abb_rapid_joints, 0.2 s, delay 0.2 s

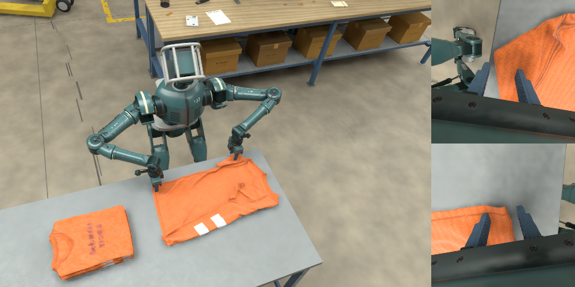R joints 79 63 -89 120 -99 85 -31, 379 -255 817, -1 -1 -100, -100 1 1, 46. L joints 109 63 -125 134 -95 71 -22, 318 239 822, -1 -1 -100, 100 -1 -1, 44. Torso joints 312. Base. Camera 1394 -455 2407, -57 30 -76, 37 93 9
T_ROB_R: MoveAbsJ [78.6,63.0,-89.3,120.5,-99.1,85.0,-31.4], vmax, fine, tool0;
T_ROB_R: g_MoveTo 46.1;
T_ROB_L: MoveAbsJ [109.3,63.2,-124.8,133.9,-95.4,71.4,-21.6], vmax, fine, tool0;
T_ROB_L: g_MoveTo 43.6;
Set_torso [312.4];
Set_base [0.0,0.0,0.0];

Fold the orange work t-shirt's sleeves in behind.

T_ROB_R: MoveAbsJ [78.1,62.8,-89.5,120.2,-99.7,84.5,-31.4], vmax, fine, tool0;
T_ROB_L: MoveAbsJ [108.6,62.9,-125.1,133.6,-96.1,70.9,-21.6], vmax, fine, tool0;
Set_base [0.2,-0.1,0.0];
